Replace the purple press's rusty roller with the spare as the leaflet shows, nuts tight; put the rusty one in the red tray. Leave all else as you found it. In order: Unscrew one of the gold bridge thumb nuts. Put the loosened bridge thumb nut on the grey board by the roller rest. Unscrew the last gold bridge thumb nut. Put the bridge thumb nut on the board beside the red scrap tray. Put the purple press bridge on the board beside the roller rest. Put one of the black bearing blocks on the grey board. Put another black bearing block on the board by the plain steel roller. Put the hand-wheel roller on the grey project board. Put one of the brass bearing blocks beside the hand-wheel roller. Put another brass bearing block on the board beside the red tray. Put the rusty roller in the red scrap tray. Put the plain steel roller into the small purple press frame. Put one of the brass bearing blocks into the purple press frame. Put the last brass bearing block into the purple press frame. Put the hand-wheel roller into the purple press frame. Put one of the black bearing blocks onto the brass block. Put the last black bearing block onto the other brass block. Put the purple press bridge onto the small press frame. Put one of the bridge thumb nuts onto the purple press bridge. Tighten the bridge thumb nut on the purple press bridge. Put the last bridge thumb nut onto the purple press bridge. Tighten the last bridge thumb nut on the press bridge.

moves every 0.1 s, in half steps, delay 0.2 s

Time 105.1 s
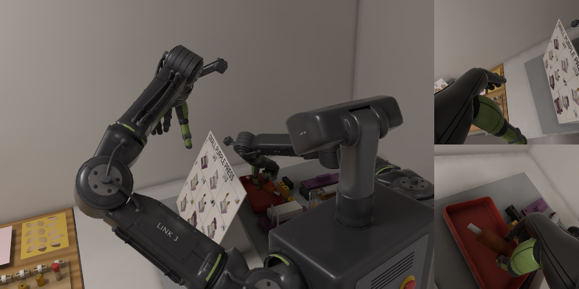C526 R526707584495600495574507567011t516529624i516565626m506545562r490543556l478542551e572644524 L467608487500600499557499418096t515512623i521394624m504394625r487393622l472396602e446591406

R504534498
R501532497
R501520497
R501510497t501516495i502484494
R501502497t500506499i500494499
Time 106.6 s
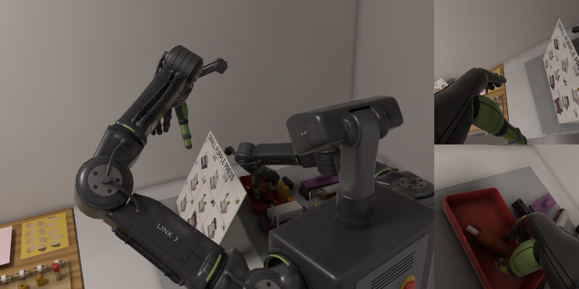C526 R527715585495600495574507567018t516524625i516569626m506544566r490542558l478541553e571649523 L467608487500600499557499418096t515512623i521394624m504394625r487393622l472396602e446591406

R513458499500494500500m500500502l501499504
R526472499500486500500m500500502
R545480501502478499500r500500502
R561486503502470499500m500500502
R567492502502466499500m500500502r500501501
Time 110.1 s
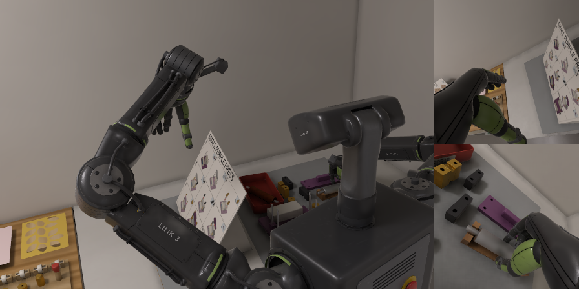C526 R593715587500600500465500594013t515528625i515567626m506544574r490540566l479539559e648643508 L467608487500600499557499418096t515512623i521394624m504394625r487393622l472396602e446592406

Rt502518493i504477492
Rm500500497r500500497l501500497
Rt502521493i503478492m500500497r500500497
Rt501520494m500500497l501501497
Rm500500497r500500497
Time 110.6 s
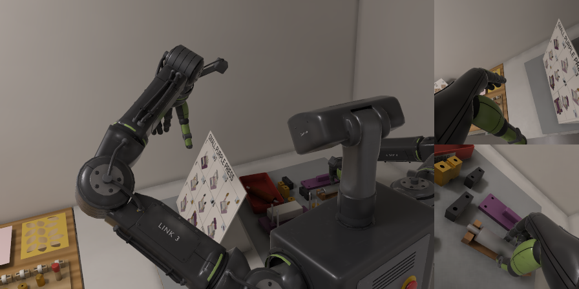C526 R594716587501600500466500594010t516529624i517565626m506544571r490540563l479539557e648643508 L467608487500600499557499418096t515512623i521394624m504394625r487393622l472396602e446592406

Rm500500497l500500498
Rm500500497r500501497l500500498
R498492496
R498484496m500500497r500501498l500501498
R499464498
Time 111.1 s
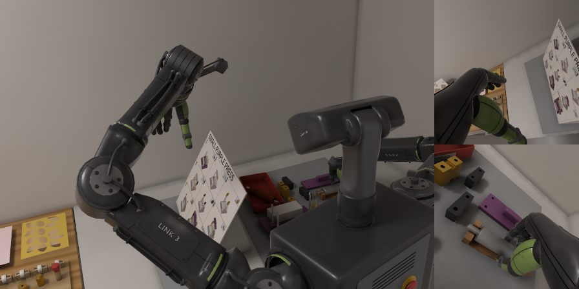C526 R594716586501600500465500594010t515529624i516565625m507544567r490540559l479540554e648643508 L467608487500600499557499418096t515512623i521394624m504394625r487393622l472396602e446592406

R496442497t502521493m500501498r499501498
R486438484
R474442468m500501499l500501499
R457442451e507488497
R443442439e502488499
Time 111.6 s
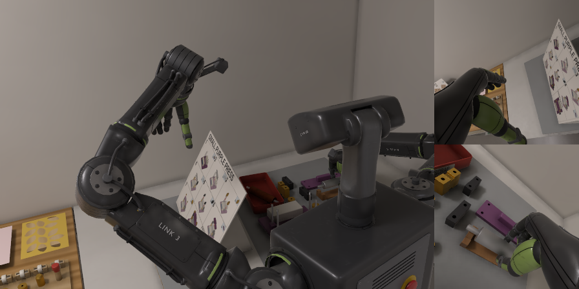C526 R592708585501600500466500594011t515529624i516565625m507545563r490542556l479541552e650642507 L467608487500600499557499418096t515512623i521394624m504394625r487393622l472396602e446592406

R437444432e496490500
R437444430e493492503
R437442432e485488511
R437446430
R440458433
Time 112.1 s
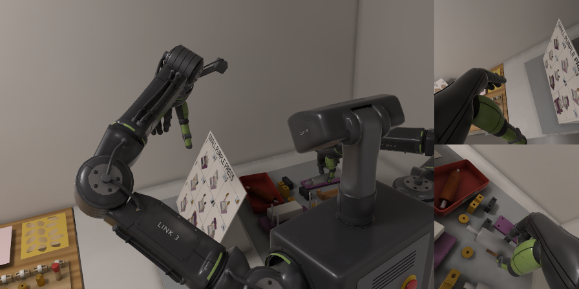C526 R578694570500600500466500594011t515529624i516565625m507545563r490542556l478542551e651639506 L467608487500600499557499418096t515512623i521394624m504394625r487393622l472396602e445591406

R441470435
R437478432
R433482428
R432486426e450482534
R440494433e445482533
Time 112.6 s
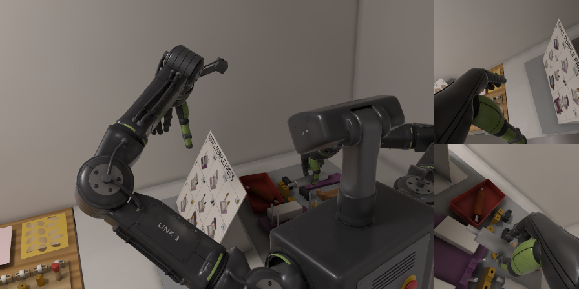C526 R561685552500600500466500594011t515529624i516565625m507545563r490542556l478542551e644636512 L467608487500600499557499418096t515512623i521394624m504394625r487393622l472396602e446591406

R458518453e456500525
R478548473e472516515
R492574488e486524509
R498586496e490528507
R501574497e490528507
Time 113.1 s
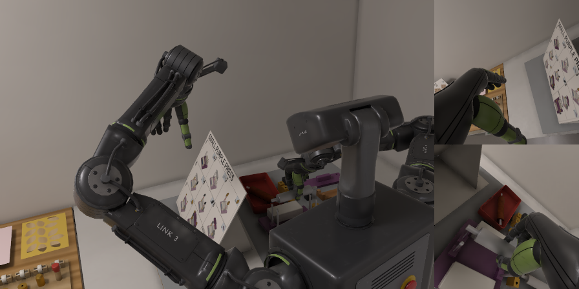C526 R547690538501600500466500594011t515529624i516565625m507545563r490542556l478542551e632635519 L467608487500600499557499418096t515512623i521394624m504394625r487393622l472396602e446591406

R500552496e495520503
R500524496e496510502
Re498500501
R499492498
hold
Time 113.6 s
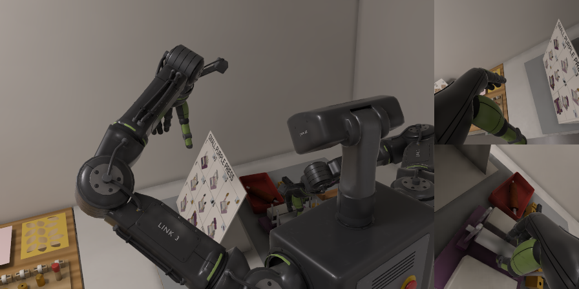C526 R547708538501600500465500594011t515529624i516565625m507545563r490542556l478542551e630642520 L467608487500600499557499418096t515512623i521394624m504394625r487393622l472396602e446591406

hold
hold
hold
R499494498
hold
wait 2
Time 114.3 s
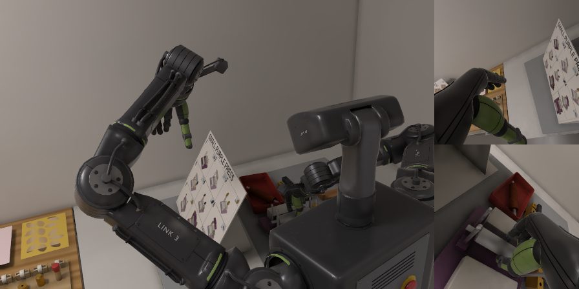C526 R547708538500600500466500594011t515529624i516565625m507545563r490542556l478542551e630641520 L467608487500600499557499418096t515512623i521394624m504394625r487393622l472396602e446591406

R501496497501500497500
R503498496502500495500
R500502496502500495500
R498504496503500496500
R496502497
R496498495
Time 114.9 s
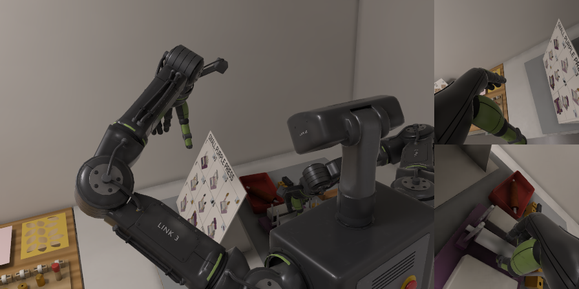C526 R547709538504600501465500594011t515529624i516565625m507545563r490542556l478542551e629642521 L467608487500600499557499418096t515512623i521394624m504394625r487393622l472396602e446591406

R497498495499500503500
R500502496498500505500
R501504497497500508500
R502502499497500508500
R502500499
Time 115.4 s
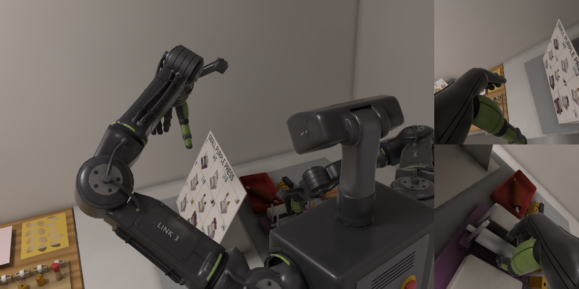C526 R547711538501600500466500594011t515529624i516565625m507545563r490542556l478542551e628643521 L467608487500600499557499418096t515512623i521394624m504394625r487393622l472396602e446591406

R501504497499500503500t502516495i502484495r500501500
R500504496t501506499i501494499
R501500497t500499500i500501500r500499500
Rt500498500i500502500r500499500
hold
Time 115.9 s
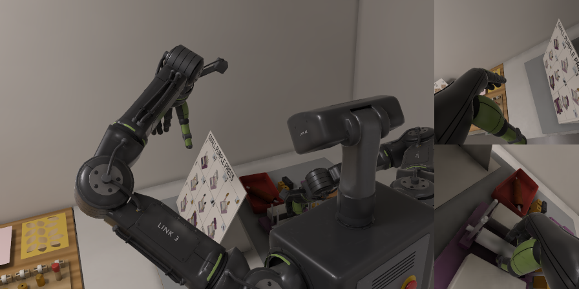C526 R547713538498600499465500594012t515528624i516566626m507545563r490543556l478542551e631644520 L467608487500600499557499418096t515512623i521394624m504394625r487393622l472396602e446591406

hold
R501478497t500496500i500504500
R501452497t500495500i500505500
R499426498t500496500
R498412496t500498500i500501500m500499504r500500503l500499503
R500410496t499500500i500499500m500499506r500499503
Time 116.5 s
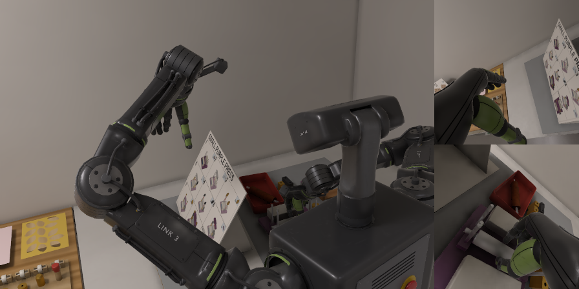C526 R547708538498600499466500594017t515525624i516569626m507545563r490542556l478542551e632642520 L467608487500600499557499418096t515512623i521394624m504394625r487393622l472396602e446591406

R500418500t500494500i500505500m500500506r500499507l501498506
R500442515t500486500i500514500m500500506
R499466536499500503500m500500505l500500503
R499484564499500507500m500499504r500500502l500500502e505494496
R499494587498500510500r500500502l500500502e507494497
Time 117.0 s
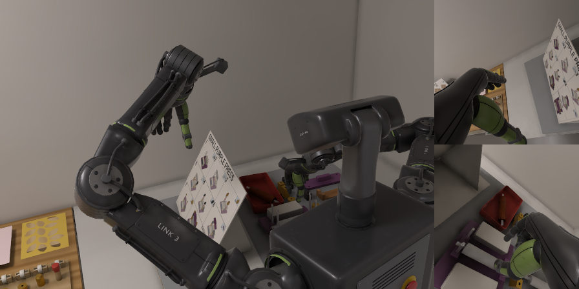C526 R547687540498600499466500594027t515518624i516576626m507544570r490540562l479539557e634635518 L467608487500600499557499418096t515512623i521394624m504394625r487393622l472396602e446591406

R499498587497500508500r500500502e496500502
R500506580497500508500
R500522580497500508500r500500501
R498536585498500510500m500500501
R499546589498500510500
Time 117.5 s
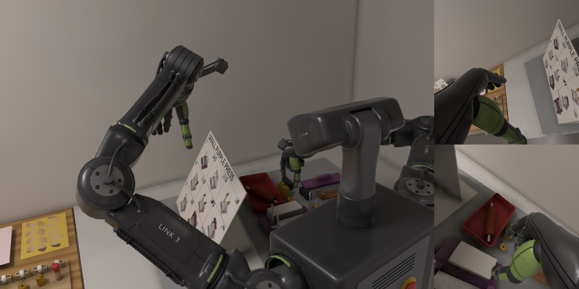C526 R547687561491599496466501594040t515509624i516584626m507543574r490540565l478539559e634635518 L467608487500600499557499418096t515512623i521394624m504394625r487393622l472396602e446592407

R499548589500500509500
R498546580500500509500
R497544565499500507500
R499544540500500504500
R500540518
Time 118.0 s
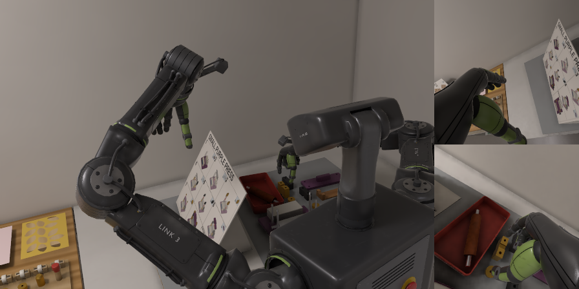C526 R546699585483598493465501594040t515509624i516584626m507543575r490540566l478539559e626640522 L467608487500600499557499418096t515512623i521394624m504394625r487393622l472396602e446592407

R500522504
hold
R498498496
hold
hold
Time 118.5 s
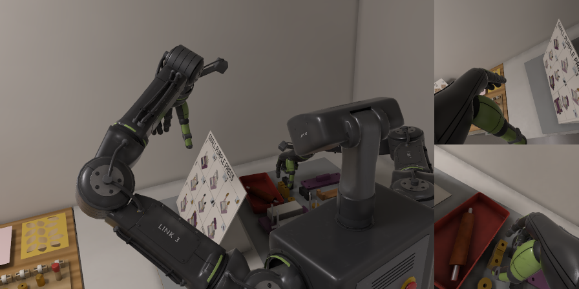C526 R546707591481598492465500594040t515509624i516584626m507543575r490540566l478539559e622644524 L467608487500600499557499418096t515512623i521394624m504394625r487393622l472396602e446592406

hold
R500516496
R502530495501502502500t500506500i500495500
R502528495t500502500i500498500
R501514497t500507500i500494500m500500498r500500499l501500499
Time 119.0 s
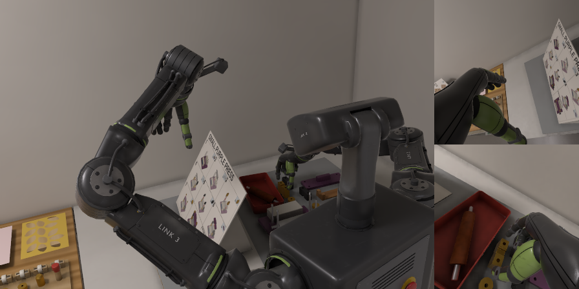C526 R546710591481598493465500594040t515509624i516584626m507543575r490540566l478539559e622645524 L467608487500600499557499418096t515512623i521394624m504394625r487393622l472396602e446592406

Rt500504500i499500500m499500500r500500501l501500500
hold
Ri500495500r500499500
R499498498t501508499i501488499m500500497r500500497l500500498
Rt501513498i502484498
Rm501500497r500500497l500500497
